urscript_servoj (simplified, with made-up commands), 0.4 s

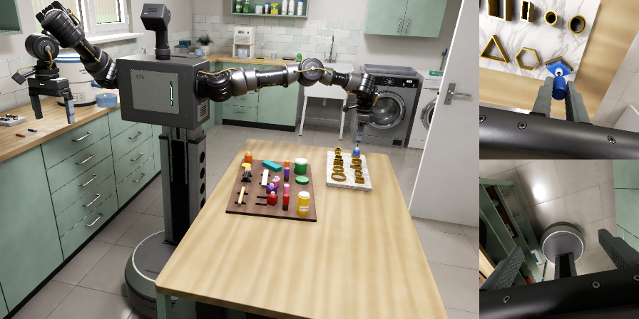R joints 132 -1 -127 67 -75 53 151, 585 -93 324, 0 0 -100, 0 -100 0, 110. L joints 62 119 -128 34 -56 58 113, -203 847 121, 0 0 -100, -100 -6 0, 19. Torso joints 729. Base. Camera 1441 753 665, -88 -25 -40, -29 96 3
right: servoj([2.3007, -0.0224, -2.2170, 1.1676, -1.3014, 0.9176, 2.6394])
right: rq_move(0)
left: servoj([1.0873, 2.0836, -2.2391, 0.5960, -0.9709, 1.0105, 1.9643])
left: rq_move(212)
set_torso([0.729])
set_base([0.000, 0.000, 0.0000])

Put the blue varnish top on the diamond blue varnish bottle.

left: servoj([1.1640, 2.0737, -2.2884, 0.5954, -0.9476, 0.9709, 1.9810])
left: rq_move(255)
set_base([0.000, 0.000, 0.0003])
